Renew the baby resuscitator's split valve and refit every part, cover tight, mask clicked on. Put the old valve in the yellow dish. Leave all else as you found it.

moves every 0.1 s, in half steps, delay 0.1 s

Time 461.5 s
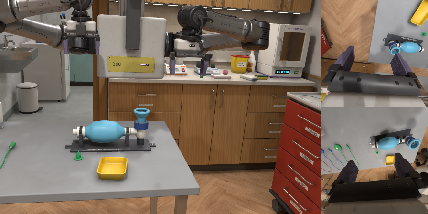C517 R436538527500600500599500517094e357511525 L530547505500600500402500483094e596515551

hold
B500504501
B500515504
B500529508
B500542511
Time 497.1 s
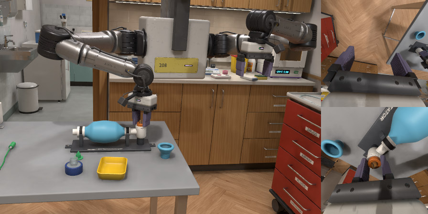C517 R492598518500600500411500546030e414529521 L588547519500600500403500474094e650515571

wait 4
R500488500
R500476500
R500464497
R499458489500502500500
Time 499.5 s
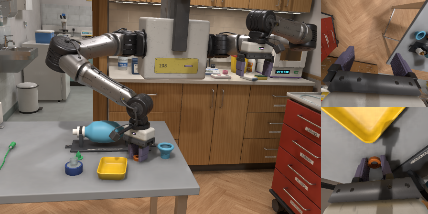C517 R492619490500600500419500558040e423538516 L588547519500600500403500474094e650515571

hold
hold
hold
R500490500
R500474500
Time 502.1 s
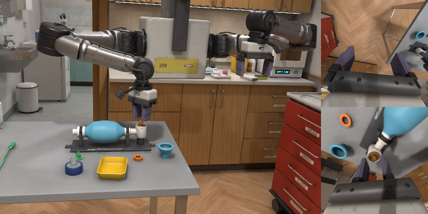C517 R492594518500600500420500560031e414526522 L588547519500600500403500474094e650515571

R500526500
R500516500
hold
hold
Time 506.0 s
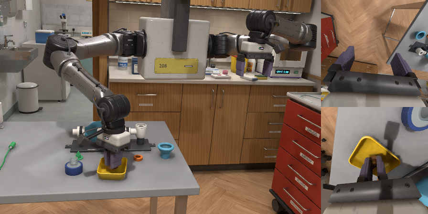C517 R474615465500600501422500562014e421537517 L588547519500600500403500474094e650515571

Re499510501
R499504501500500500500
hold
hold
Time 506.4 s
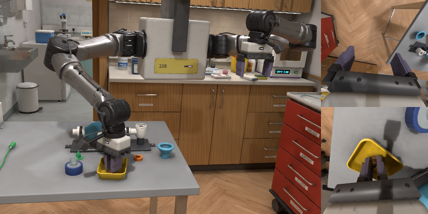C517 R474617465500600500422500563022e421538517 L588547519500600500403500474094e650515571

hold
hold
hold
R500486500
R500472500500498500500
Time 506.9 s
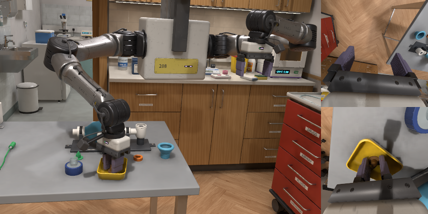C517 R474617465500600500422500562025e420538517 L588547519500600500403500474094e650515571

R493456505500492500500
R482448511500484500505e474466514
R462456524500474500500e456472528
R442474537500468500500e441486541
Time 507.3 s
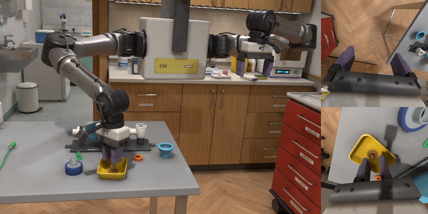C517 R472607467500600499416500555025e414532521 L588547519500600500403500474094e650515571

R431490546500466500500e433496550
R429498546500464500500e437498554
R430504544501464501500e444500552
R433510544501464501500e446504554
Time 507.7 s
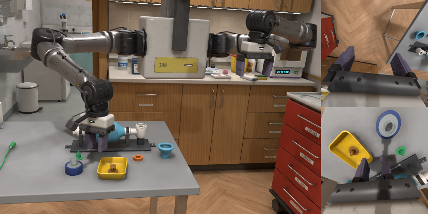C517 R456605476500600499405500531030e400532532 L588547519500600500403500474094e650515571

R437514543501468499500e450508552
R442520537501472499500e460506544
R464522522500480500500
R486520509500488500500
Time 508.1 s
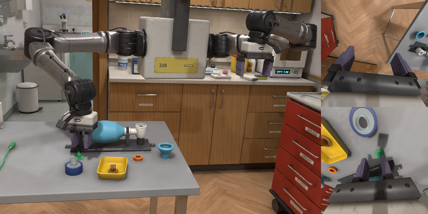C517 R443609485500600500400500506030e392533542 L588547519500600500403500474094e650515571

R497512503
hold
hold
hold
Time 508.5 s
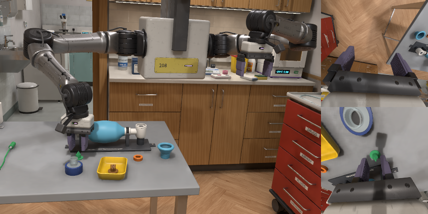C517 R442611485500600500400500504030e392534542 L588547519500600500403500474094e650515571

hold
R500508500
R499518501
R497526503
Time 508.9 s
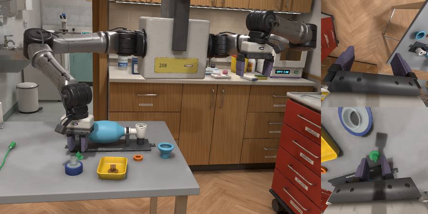C517 R442612486500600500400500505030e392534541 L588547519500600500403500474094e650515571

R499530501
R500524500
R500516500
R500508500
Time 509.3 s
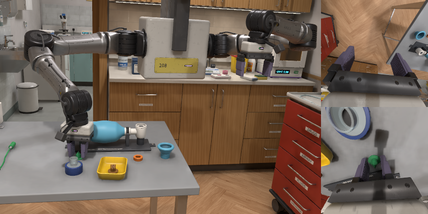C517 R442618486500600500400500505030e393536540 L588547519500600500403500474094e650515571

hold
hold
R500500500500500500469
hold
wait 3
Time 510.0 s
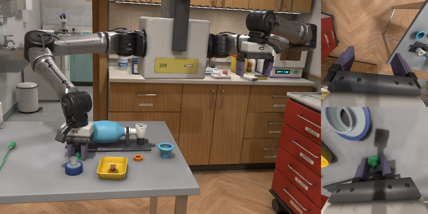C517 R442618486500600500400500505023e393536540 L588547519500600500403500474094e650515571

hold
hold
hold
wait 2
R500486500
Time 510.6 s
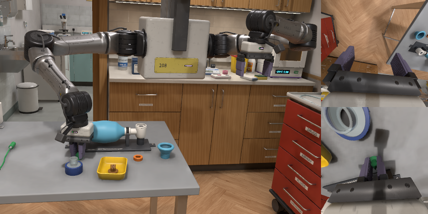C517 R442618486500600500400500505014e393536540 L588547519500600500403500474094e650515571

R501466501500498500500
R503440503
R509420505500498500500
R520408513500496500500
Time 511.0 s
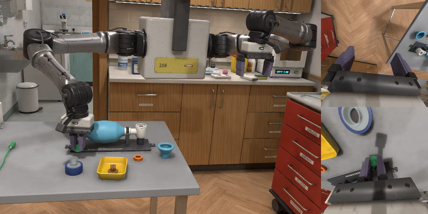C517 R443606486500600500400500503014e390533543 L588547519500600500403500474094e650515571

R532408521501496501500e495474509
R552420531501496501500e504472496
R570438542e509480487
R582462550500496500500e519484476
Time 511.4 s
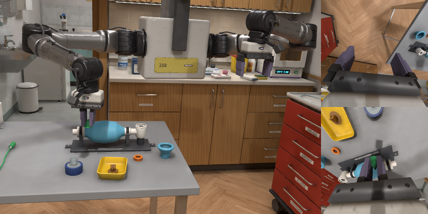C517 R454588493500600499400500501014e391528543 L588547519500600500403500474094e650515571

R588484555501496499500e527486468
R591500558501496499500e535490459
R591510558500496500500
R590514555500496500500
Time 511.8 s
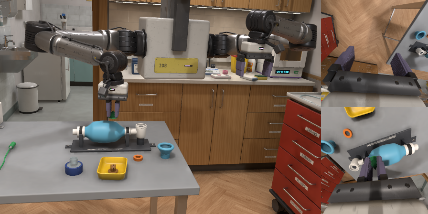C517 R473587506500600499400500497014e398526535 L588547519500600500403500474094e650515571

R586518554501496499500
R576518547
R560516538501498499500e553500459
R538514524e534500474
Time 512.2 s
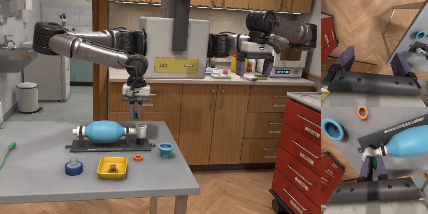C517 R490591517500600500400500495014e411526524 L588547519500600500403500474094e650515571

R517512510e516502488
R504508504
hold
hold
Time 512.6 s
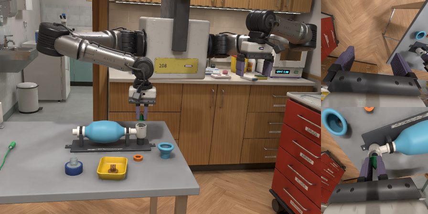C517 R492592518500600500400500495014e413526522 L588547519500600500403500474094e650515571

hold
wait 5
R497510500
R497522500
R500524500
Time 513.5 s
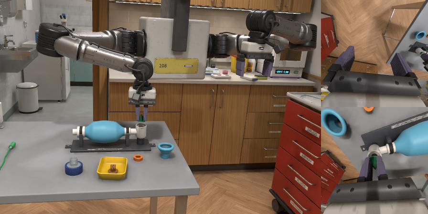C517 R492595518500600500400500495014e413528522 L588547519500600500403500474094e650515571

R501520499
R500518500
R500514500
hold
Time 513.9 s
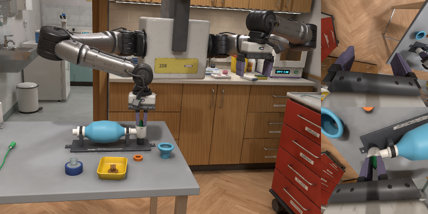C517 R492599518500600500400500495014e413530522 L588547519500600500403500474094e650515571

hold
R500502500500500500515
hold
hold
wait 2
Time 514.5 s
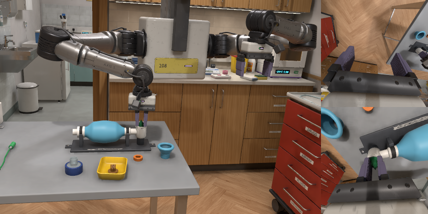C517 R492599518500600500400500495026e413530522 L588547519500600500403500474094e650515571

hold
hold
hold
R500488500
R500474500
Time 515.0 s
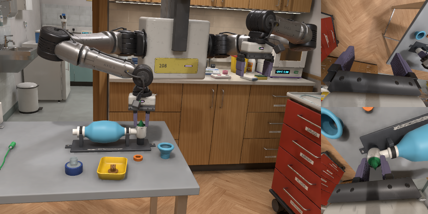C517 R492598518500600500400500495029e413529522 L588547519500600500403500474094e650515571

R498458496
R499450486500498500514
R500464465
R500490443
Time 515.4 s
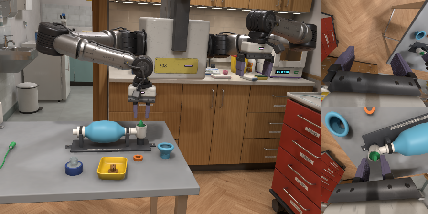C517 R492589512500600500400500494032e412525523 L588547519500600500403500474094e650515571

R501520428e515502489
R501542422500498500500
R499558424
R499566429499498501500
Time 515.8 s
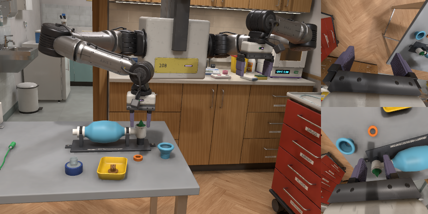C517 R492597498500600501400500493043e416528520 L588547519500600500403500474094e650515571

R500566449
R500560470
R499546486
R498528496
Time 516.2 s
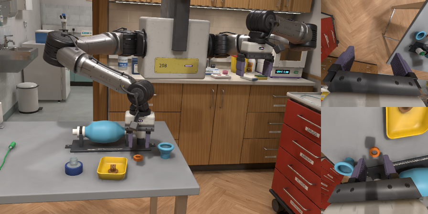C517 R492610490500600500400500493043e421535517 L588547519500600500403500474094e650515571

R500512500499498499500
R500504500
R500502500500500500500
hold
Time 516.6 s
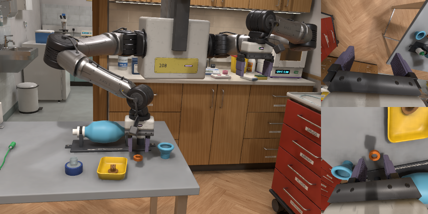C517 R492611490500600500400500492043e421536517 L588547519500600500403500474094e650515571

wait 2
R500508500
R499516499e506500497
R499526499
R501530499
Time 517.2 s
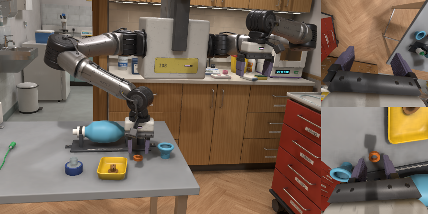C517 R492614489500600500400500492043e422536517 L588547519500600500403500474094e650515571

R500526500
R500516500
R500508500
hold
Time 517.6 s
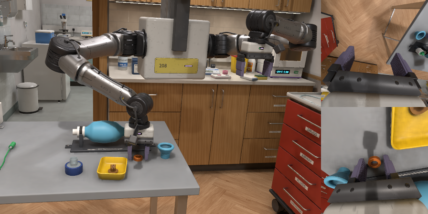C517 R492619489500600500400500492043e422539516 L588547519500600500403500474094e650515571

hold
R500500500500500500460
R500500500500500500460
R500500500500500500460
hold
R500500500500500500462
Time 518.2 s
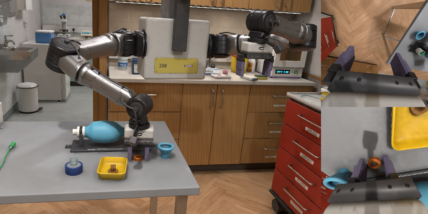C517 R492619489500600500400500492031e422539516 L588547519500600500403500474094e650515571

hold
hold
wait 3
R500488500
R500474500
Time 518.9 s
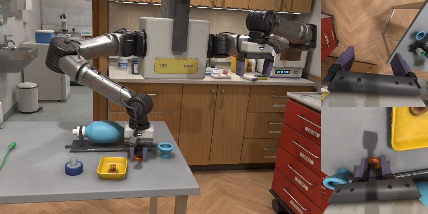C517 R492618489500600500400500492030e422538516 L588547519500600500403500474094e650515571

R500452503
R499432507500502500500
R499418516
R500416530501502501500e481456512
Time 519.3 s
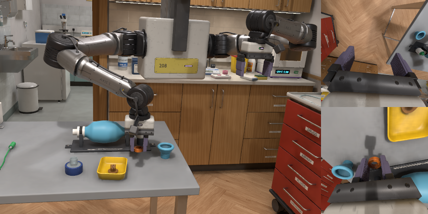C517 R492606491500600499400500493030e419532518 L588547519500600500403500474094e650515571

R501424550e479458514
R500438568501502501500e474470517
R501460579e478480515
R501480585501502499500e482490514
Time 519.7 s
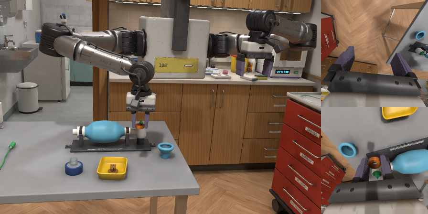C517 R492590505500600499400500494030e414525521 L588548519500600500403500474094e650515571

R501492574
R500500557
R500510533501502501500
R501514514
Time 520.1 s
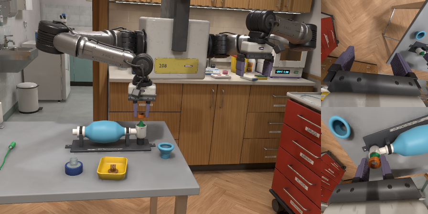C517 R492589517500600500400500495030e412525523 L588547519500600500403500474094e650515571

R502510504
hold
hold
hold
hold
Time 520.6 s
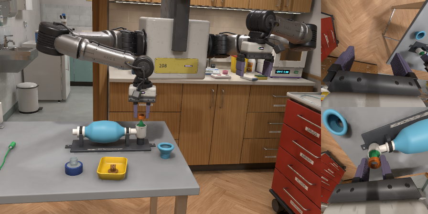C517 R492591518500600500400500496030e413526522 L588547519500600500403500474094e650515571

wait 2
R500512500
R500524500
R500528500
R500526500
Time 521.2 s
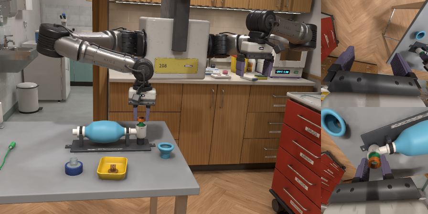C517 R492595518500600500400500496030e413528522 L588547519500600500403500474094e650515571

R500522500
R500516500
hold
hold
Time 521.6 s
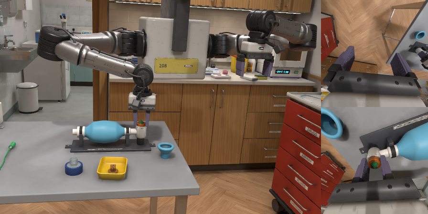C517 R492598518500600500400500496030e414530521 L588547519500600500403500474094e650515571

R500502500500500500512
hold
hold
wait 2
R500500500
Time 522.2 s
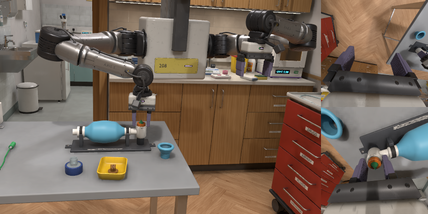C517 R492599518500600500400500496042e414530521 L588547519500600500403500474094e650515571

hold
hold
R500488500
R500474500
R496462496
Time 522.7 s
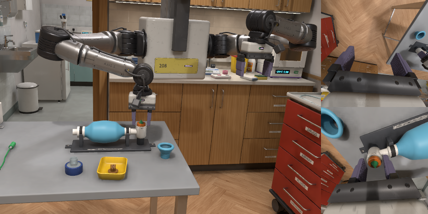C517 R492596518500600500400500496042e413529522 L588547519500600500403500474094e650515571

R490456488500498500522
R471464466e470478521
R453478444500498500500e463486529
R440496432500498500500e460500532
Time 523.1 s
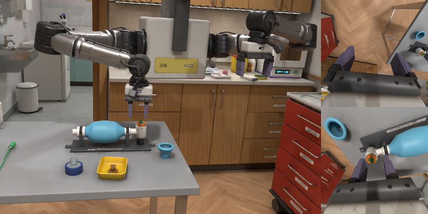C517 R486588511500600500400500494042e408525526 L588547519500600500403500474094e650515571

R436510428500498500500e466510529
R436516428500498500500e473510524
R437520427500496500500e482510516
R437524427e486512512
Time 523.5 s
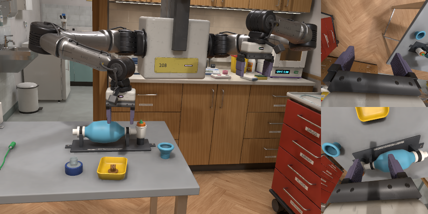C517 R472591495500600501400500492064e401527531 L588547519500600500403500474094e650515571

R436526428499498501500e489512509
R436526428499498501500e499508501
R437528427497496500500
R439526428
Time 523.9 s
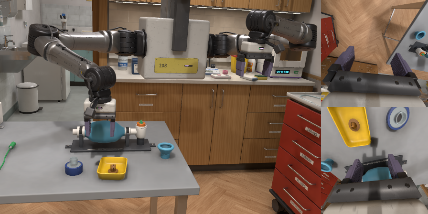C517 R458597478500600500401500490064e400529532 L588548519500600500403500474094e650515571

R440526432499498501500
R448524439
R459524450500498500500
R476522470
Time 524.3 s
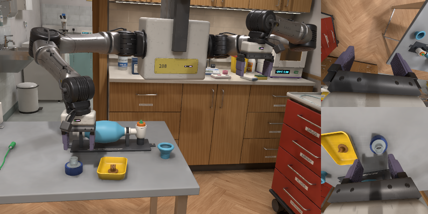C517 R445604464500600501401500488064e403532530 L588547519500600500403500474094e650515571

R490518488
R498510496
R501504499
hold
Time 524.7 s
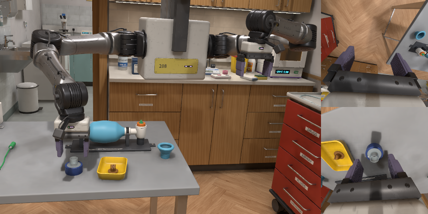C517 R445605463500600500401500488064e404534529 L588547519500600500403500474094e650515571

hold
hold
R500512500
R500528500
R500544500e508512494
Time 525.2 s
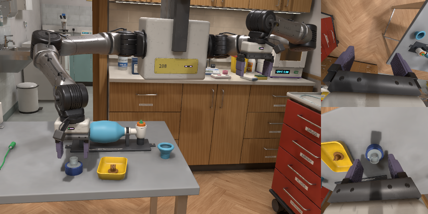C517 R445608463500600500401500488064e404535528 L588547519500600500403500474094e650515571

R500552500e514514488
R501544499
R500528500
R500510500
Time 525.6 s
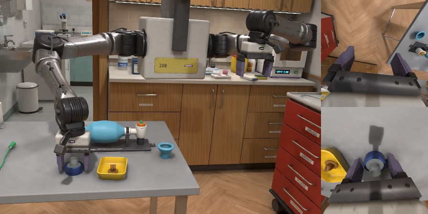C517 R445617463500600500401500488064e406538527 L588547519500600500403500474094e650515571

hold
R500500500
R500500500500500500460
R500500500500500500460
R500500500500500500460
hold
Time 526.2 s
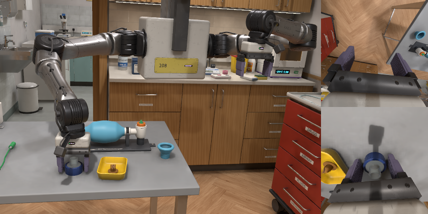C517 R445618463500600500401500488064e407538527 L588547519500600500403500474094e650515571

hold
R500500500500500500460
R500500500500500500490
R500500500500500500490
R500500500500500500490
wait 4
R500486500500498500500
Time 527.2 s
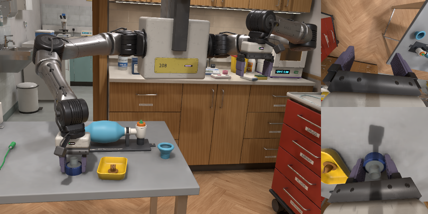C517 R445618463500600500401500488049e406538527 L588547519500600500403500474094e650515571

R503470503500492500500
R510448512500482500500
R521430524500472500500
R535432542500466500500
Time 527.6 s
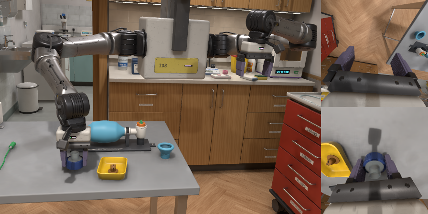C517 R447609465500600500402500478049e403534529 L588547519500600500403500474094e650515571

R548442554500464500500
R555450561500462500500e491474510
R557458565503462500500
R557462565503464500500
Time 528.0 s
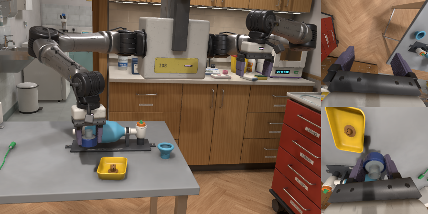C517 R457596477500600499412499452049e400529532 L588547519500600500403500474094e650515571

R559466569501464499500
R560470571501462499500
R561472569501462501500
R561474569501464501500
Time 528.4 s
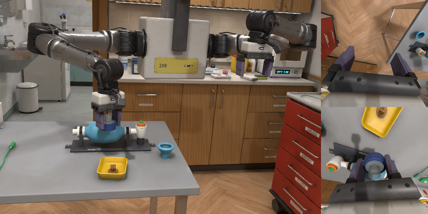C517 R470589492500600499429500429049e401526532 L588547519500600500403500474094e650515571

R563478571501464499500e522482482
R564486572501462499500
R563492571500464500500
R557506565501466499500
